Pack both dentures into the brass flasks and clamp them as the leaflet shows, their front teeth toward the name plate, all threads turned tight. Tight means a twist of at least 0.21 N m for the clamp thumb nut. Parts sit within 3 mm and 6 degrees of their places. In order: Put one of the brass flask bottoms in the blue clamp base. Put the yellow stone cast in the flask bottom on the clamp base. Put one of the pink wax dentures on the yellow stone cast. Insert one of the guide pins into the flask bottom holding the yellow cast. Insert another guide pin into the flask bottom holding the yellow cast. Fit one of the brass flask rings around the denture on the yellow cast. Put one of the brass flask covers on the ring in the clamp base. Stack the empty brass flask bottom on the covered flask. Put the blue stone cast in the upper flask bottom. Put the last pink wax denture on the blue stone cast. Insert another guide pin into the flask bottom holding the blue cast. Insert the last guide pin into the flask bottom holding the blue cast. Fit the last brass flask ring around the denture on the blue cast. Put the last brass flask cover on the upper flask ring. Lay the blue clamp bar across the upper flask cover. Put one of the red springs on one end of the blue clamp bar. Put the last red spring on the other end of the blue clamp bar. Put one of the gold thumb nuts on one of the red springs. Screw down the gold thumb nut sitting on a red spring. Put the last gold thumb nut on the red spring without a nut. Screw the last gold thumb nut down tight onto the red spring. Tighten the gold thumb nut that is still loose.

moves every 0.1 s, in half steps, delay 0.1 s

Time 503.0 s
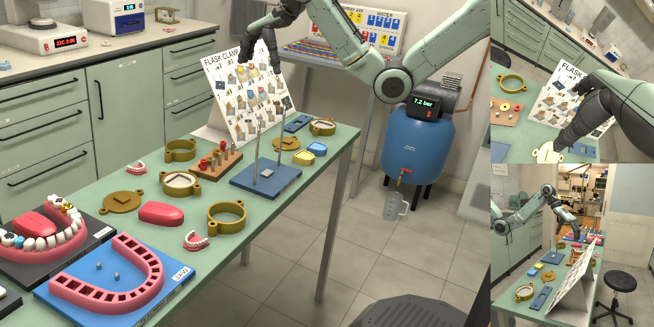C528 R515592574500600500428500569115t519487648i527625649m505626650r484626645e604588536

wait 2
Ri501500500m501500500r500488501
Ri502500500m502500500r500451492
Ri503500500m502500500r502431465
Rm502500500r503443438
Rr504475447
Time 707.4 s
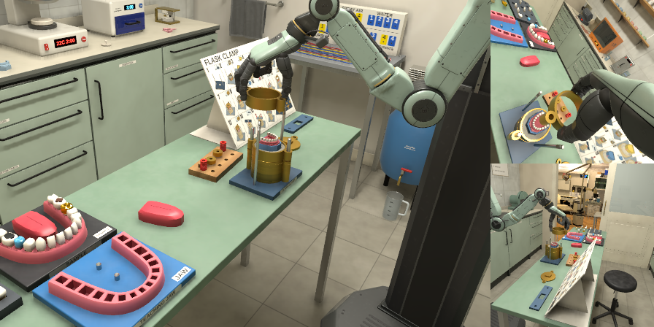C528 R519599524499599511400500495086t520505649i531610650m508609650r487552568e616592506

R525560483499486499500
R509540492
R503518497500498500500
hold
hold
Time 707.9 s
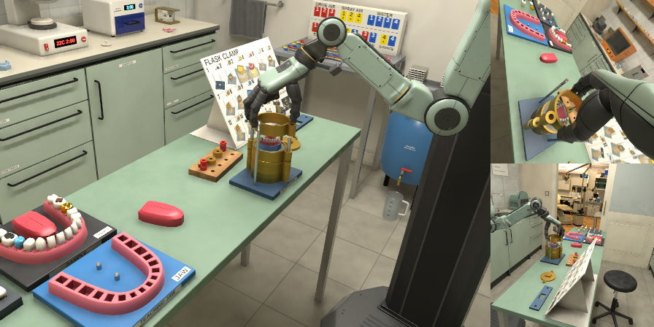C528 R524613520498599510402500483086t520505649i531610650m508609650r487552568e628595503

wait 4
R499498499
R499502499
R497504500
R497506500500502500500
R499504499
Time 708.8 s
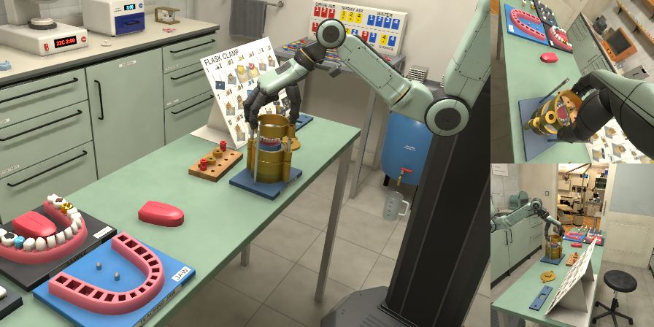C528 R524614520498599510402500482086t520505649i531610650m508609650r487552568e628595503

R501502499
R501500501
R501500501
R500502500
R501502499
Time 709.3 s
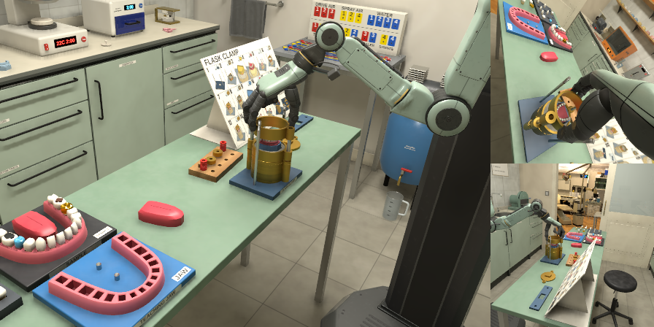C528 R524616520498599511401500483086t520505649i531610650m508609650r487552568e628595502

R501504499
R501506499
R500506500
R500506500
R500506500
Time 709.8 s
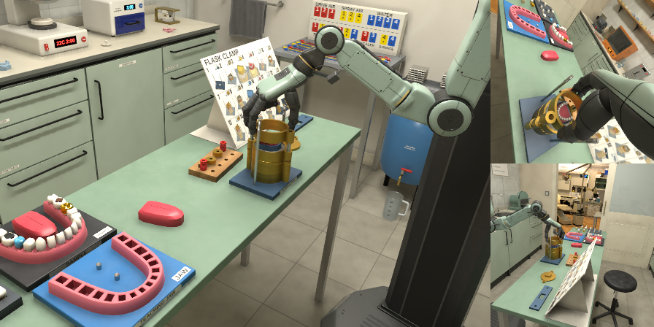C528 R524618520499599510401500483086t520505649i531610650m508609650r487552568e629595502

R501506499
R501506499
R500508500
R500508500
R500508500
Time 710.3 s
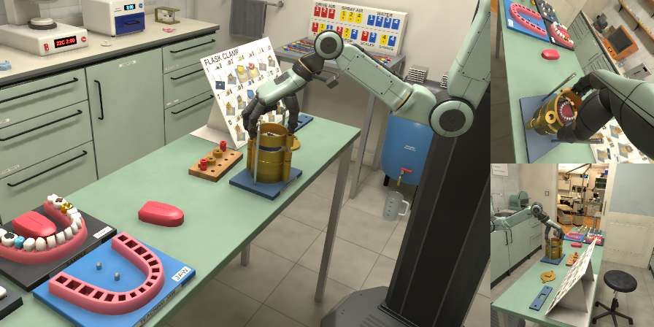C528 R524621520499599511401500483086t520505649i531610650m508609650r487552568e630595502

R501506499
R501506499
R501508499
R500508500
R501504501
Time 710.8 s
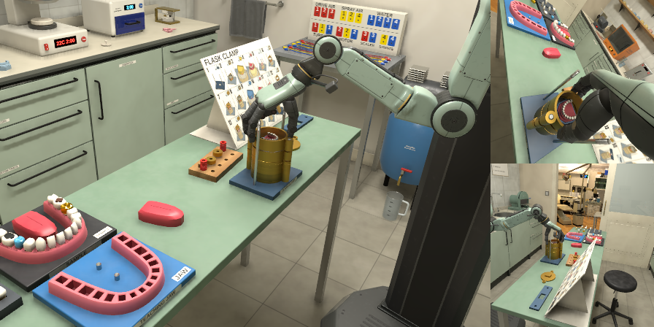C528 R524624520498599510401500483086t520505649i531610650m508609650r487552568e632596501

R501500501
R501500499
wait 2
R500502500t500517500i500491501m500491500
R500500500t501500500i500500501m500499500
Rt500499500i500501500m500501500
hold
Ri500501500m500501500
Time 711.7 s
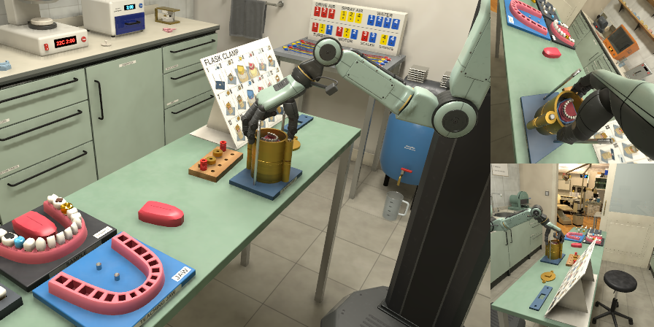C528 R524625520498599510401500483090t519502648i531612650m508611650r487552568e632596501

R501498501t500500501m500501500
R500486500t500496500i500505500m500505500r500500501
R500472500t500491500i500507500m500509500r500498505
R500458500t500490500i500508500m500509500r500499506
R500450500t500494500i500504500m500504500r500499506
R500458500t500499500i499500500r500499506
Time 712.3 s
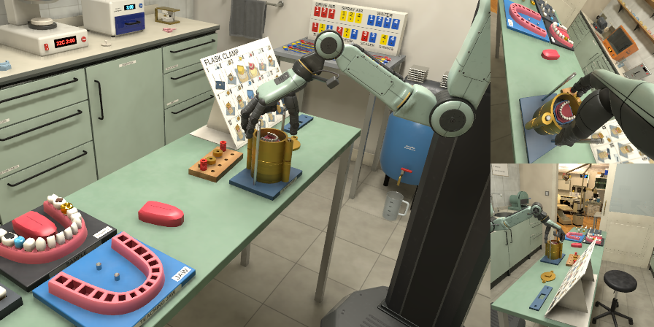C528 R524619520498599511401500483108t519493649i531621650m508620650r487550572e630595502

R500470500i500498500m500499500r500498505
R500484500r500499504
hold
hold
R499506499t500498500i500502500m500502500
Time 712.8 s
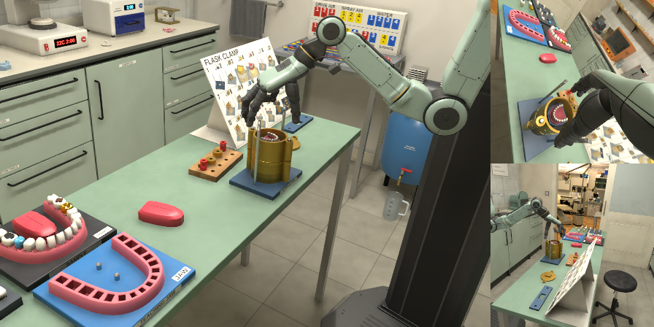C528 R524612520498599510401500483109t519492649i531620650m508620650r487549580e627595503

R497512500t500497500i500503500
R497516500m500502500
R499514499
hold
hold
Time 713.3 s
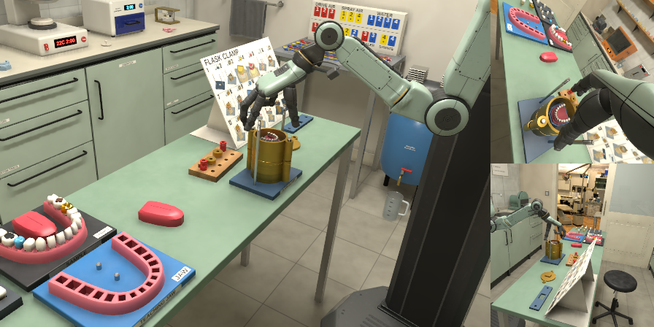C528 R523616520499599510401500483114t519490648i531622650m508622650r487549580e628595503

hold
hold
hold
R503512500
R506522500499500501500
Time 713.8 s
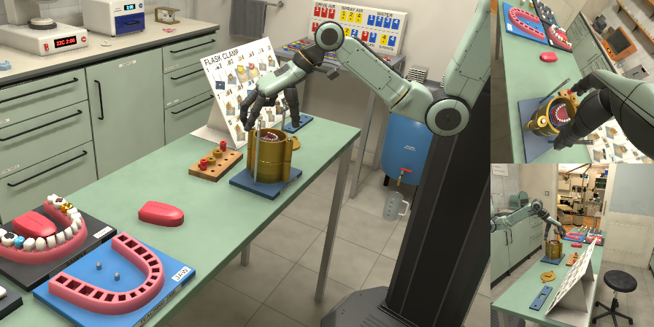C528 R523616520498599511401500483114t519490648i531622650m508622650r487549580e628595502

R506530500
R501532499
R500528500
R500520500
R500508500
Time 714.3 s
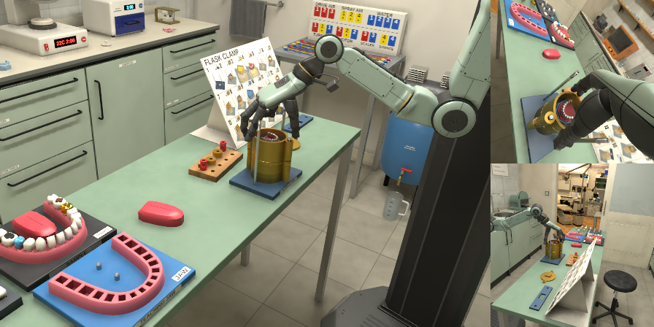C528 R524624520498600510401500483114t519490648i531622650m508622650r487549580e632596501

R501502499
hold
hold
Rt500504501i500500499m500499500
Rt500507501i500497500m500495500
Ri500498499
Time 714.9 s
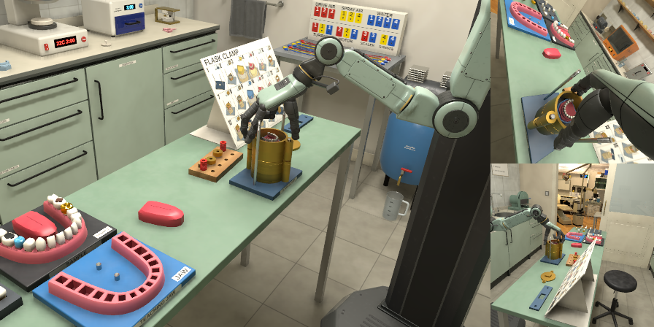C528 R524624520498599510401500483112t519490648i531621651m508622650r487549580e632596501

Rt500504500i500501499m500495500
Rt500503500i500507498m500495500
Rt500503500m500495500
Rt500503500m500495500
Rt500503500m500495500
